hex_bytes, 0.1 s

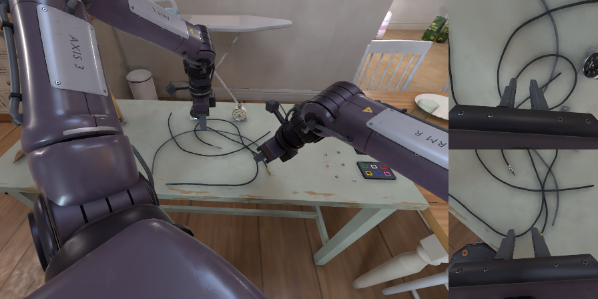R 113 443 398, -31 88 36, 77 1 64, 28. L -74 449 550, 0 100 -1, -8 1 100, 22. Camera 547, 0 72 69, 100 0 0

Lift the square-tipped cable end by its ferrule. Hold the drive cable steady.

7F986088B79184B8B0BE280380B86D7F17F9969CC3
